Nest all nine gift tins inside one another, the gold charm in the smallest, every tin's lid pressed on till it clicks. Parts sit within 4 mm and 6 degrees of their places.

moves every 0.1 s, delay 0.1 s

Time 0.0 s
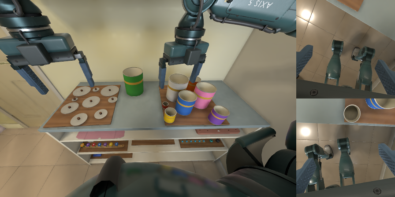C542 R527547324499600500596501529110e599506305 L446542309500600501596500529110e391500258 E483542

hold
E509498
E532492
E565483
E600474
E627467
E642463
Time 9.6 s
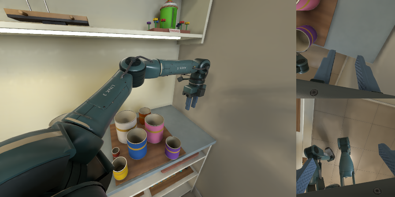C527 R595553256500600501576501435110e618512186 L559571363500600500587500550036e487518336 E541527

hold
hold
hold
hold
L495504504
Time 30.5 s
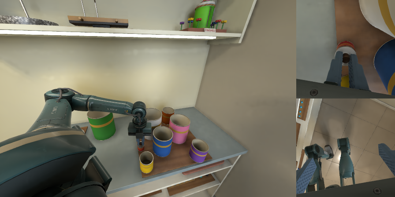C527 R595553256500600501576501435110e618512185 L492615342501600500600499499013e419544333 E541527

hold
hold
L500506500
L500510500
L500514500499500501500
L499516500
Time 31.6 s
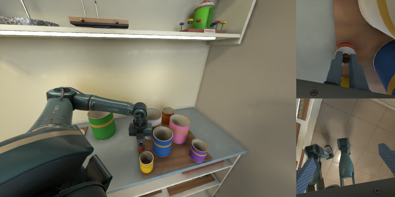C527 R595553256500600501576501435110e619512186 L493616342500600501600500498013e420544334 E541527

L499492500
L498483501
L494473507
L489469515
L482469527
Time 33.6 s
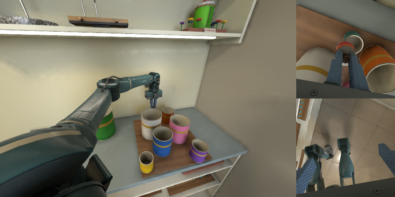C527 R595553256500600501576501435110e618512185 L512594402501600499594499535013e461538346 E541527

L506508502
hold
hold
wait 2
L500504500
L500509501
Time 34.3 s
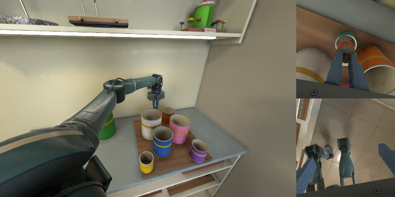C527 R595553256500600501576501435110e618512185 L516597403501600500593499536013e467540346 E541527

L500512501
L500512500
L500513500
L500514500
L501517500
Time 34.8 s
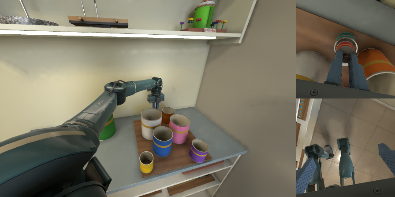C527 R595553256500600501576501435110e618512185 L516603403501600500593499536013e467542346 E541527

L501520500
L500521500
L500519500
L500513500
L500507500500500500510
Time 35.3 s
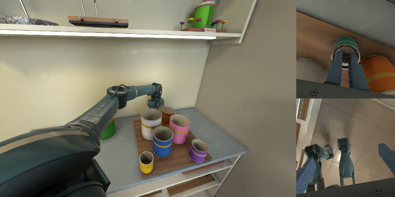C527 R595553256500600501576501435110e618512185 L516612403501600500593499536013e468547346 E541527

L500503500500500500504
hold
hold
hold
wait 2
L500491500
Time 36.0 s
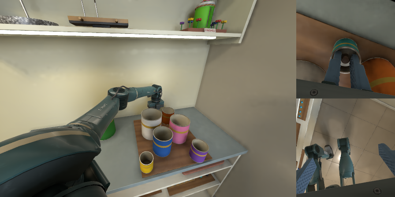C527 R595553256500600501576501435110e618512185 L516615403501600500593499536017e469548346 E541527

L499482500
L493473498
L484470495
L471467492500498500500e461479499
L461467490500496500510
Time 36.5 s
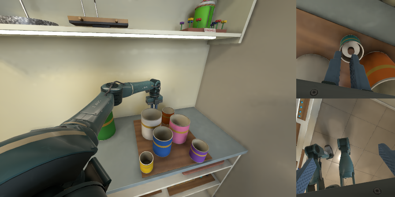C527 R595553256500600501576501435110e618512185 L512603402501600500593499536017e463543346 E541527

L453470488500495500500
L451474487500495500500
L449477487499495500500
L448479487499495500500
L447482487499495501500
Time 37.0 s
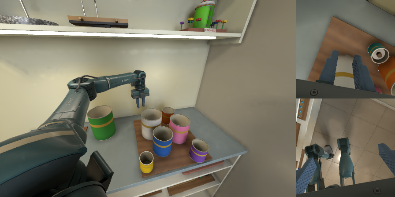C527 R595553256500600501576501435110e618512185 L487589396501600501590499544027e437536341 E541527

L447484487500496501500
L447485487500496500500
L447487487500495500500
L446489487499495500500
L445491487499495500500
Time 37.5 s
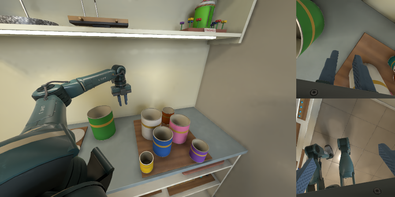C527 R595553256500600501576501435110e618512185 L462581390501600501586498551027e416539330 E541527

L444493487500495501500
L445495487500495501500
L446496487500495500500
L445498486499495500500e483516477
L444501485499495501500e484517477
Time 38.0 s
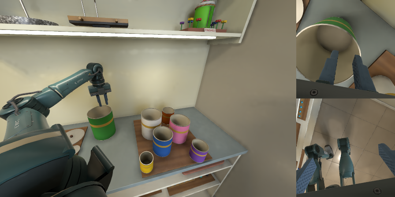C527 R595553256500600501576501435110e618512185 L430578382501600501580498559027e402546317 E541527

L445504486500495501500e485514476
L445506485500495501500e485506476
L445508484500496500500e484498473
L446511484500496500500e485493473
L447513484500495501500e487489474
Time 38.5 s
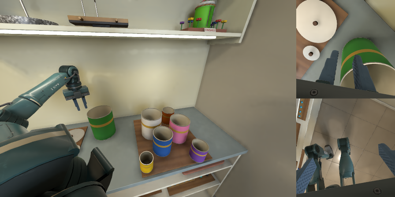C527 R595553256500600501576501435110e618512185 L401580374501600501575499566027e393551305 E541527

L448517484500495501500e489489476
L450520484500495500500
L451523483500495500500
L452525483500495500500
L454528483500495501500
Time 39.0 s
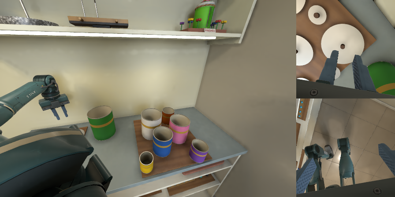C527 R595553256500600501576501435110e619512185 L375591366501600501569499572027e388548293 E541527

L456531484500495501500e499508492
L461533485500495501500
L468533487501496500500
L480527492
L492519497500499500500
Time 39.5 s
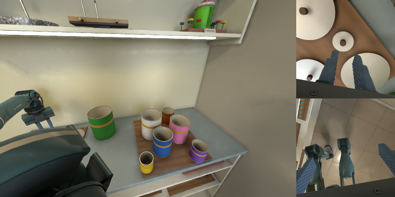C527 R595554256500600501576501435110e619512185 L354608358500600501563499578027e388551290 E541527

L498510500
hold
L500500500
hold
L500501500
L501505500
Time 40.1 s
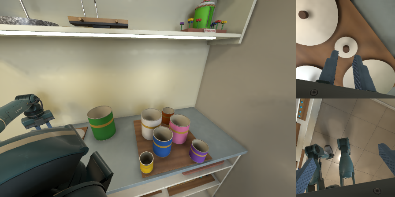C527 R595554256500600501576501435110e619512185 L353611358500600501562499578027e388553290 E541527

L502511501
L501518501
L501523500500500500494e501510503
L500520500e502511501
L500514500e501506502
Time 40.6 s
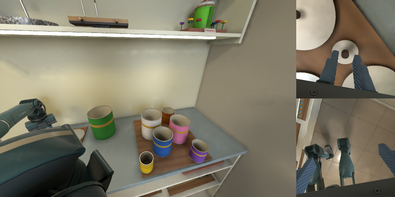C527 R595553256500600501576501435110e618511185 L354619358500600501563499578021e388554291 E541527

L500507500e501502500
hold
hold
L500499500500500500480
hold
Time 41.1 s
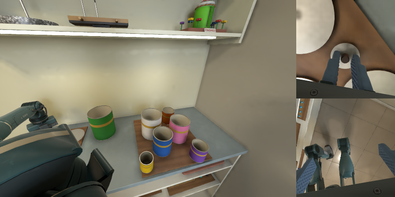C527 R595553256500600501576501435110e618512185 L354622358500600501562499578020e389556291 E541527

hold
hold
hold
hold
L500492500
L500482500
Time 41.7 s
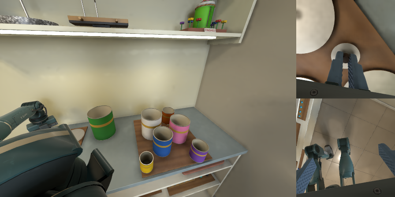C527 R595553256500600501576501435110e618512185 L354621358500600501562499578011e389556291 E541527

L503467500500501500500
L507457501500502500500
L513451504500504500500e498488495
L520451506500506500500
L529455508499508500500
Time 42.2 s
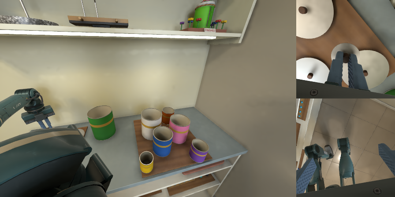C527 R595553256500600501576501435110e618512185 L358601359500600502566499575011e387550289 E541527

L537460509499508500500
L543467511500508500500e500487502
Re499498500 L546473512500508499500e501483504
L550480514500508499500e503484509
L552484514500508500500
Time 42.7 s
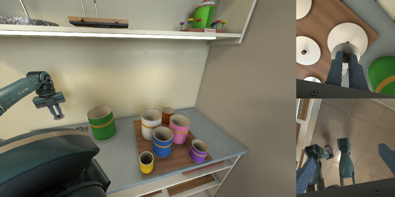C527 R595554256500600501576501435110e618512185 L376585364500600501575499566012e387544290 E541527

L552487514500508500500e505493514
L552489515500508499500e507491519
L553491516500508499500
L553492516500508500500
L553491516500508500500
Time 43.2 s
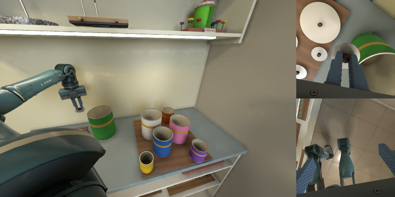C527 R595553256500600501576501435110e618511185 L406577372500600501585499553013e390539298 E541527

L552492516500507500500
L552493516500507499500
L553494516500508499500
L553495517500508500500
L553497517500508500500
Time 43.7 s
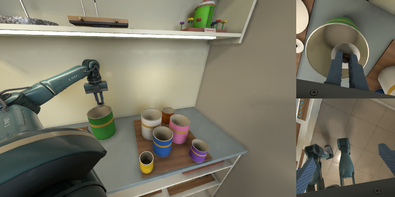C527 R595553256500600501576501435110e618511185 L434573380501600501591499541013e399541314 E541527

L553500517500508500500
L552502517500508500500
Re500500499 L552505516500508500500e534504528
L553507516500508500500
L552510516501508500500
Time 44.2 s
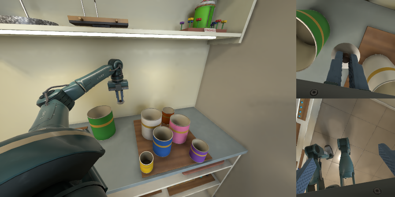C527 R595553256500600501576501435110e618511185 L459574388500600500596500529013e416545331 E541527

L552514515501508500500
L551516514500508499500
L551517514500508499500
L550520513500507500500
L550522513501508500500
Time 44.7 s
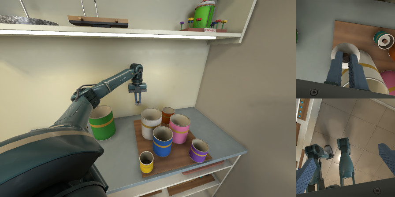C527 R595553256500600501576501435110e618511185 L488582396501600500599499513013e437547342 E541527

L548523513501508500500
L547525512501508500500
L542526510500507500500
L534526509500506499500
L521523506
